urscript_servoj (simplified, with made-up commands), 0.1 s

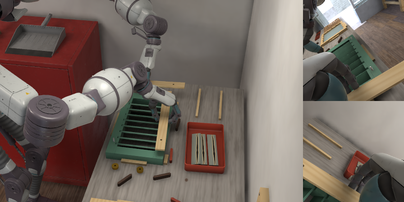R joints 98 27 -99 101 39 -68 80, 731 55 84, 0 1 -100, 99 14 0, 31, tips 22 34 153, 34 86 154, 9 86 154. L joints 79 65 -73 105 105 -59 -58, 605 266 95, 0 1 -100, -7 100 1, 31, tips 21 -32 153, 33 -84 154, 9 -84 155. Torso joints 497. Base. Camera 986 -1156 1167, -19 76 -63, 97 24 -1
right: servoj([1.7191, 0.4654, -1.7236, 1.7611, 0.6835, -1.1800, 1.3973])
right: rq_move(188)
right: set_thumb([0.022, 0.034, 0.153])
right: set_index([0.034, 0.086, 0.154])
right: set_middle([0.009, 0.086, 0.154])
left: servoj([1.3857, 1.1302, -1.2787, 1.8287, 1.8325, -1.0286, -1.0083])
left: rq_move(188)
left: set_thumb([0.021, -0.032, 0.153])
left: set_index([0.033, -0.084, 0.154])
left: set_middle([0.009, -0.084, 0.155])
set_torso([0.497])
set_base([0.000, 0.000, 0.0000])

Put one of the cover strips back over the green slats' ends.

right: servoj([1.7089, 0.4362, -1.7221, 1.7408, 0.6570, -1.2276, 1.4562])
right: rq_move(219)
right: set_thumb([0.023, 0.045, 0.150])
right: set_index([0.033, 0.079, 0.153])
right: set_middle([0.009, 0.080, 0.152])
left: servoj([1.3873, 1.1312, -1.2778, 1.8311, 1.8323, -1.0288, -1.0063])
left: rq_move(221)
left: set_thumb([0.022, -0.046, 0.150])
left: set_index([0.033, -0.078, 0.153])
left: set_middle([0.008, -0.077, 0.153])
set_base([0.000, 0.000, -0.0001])
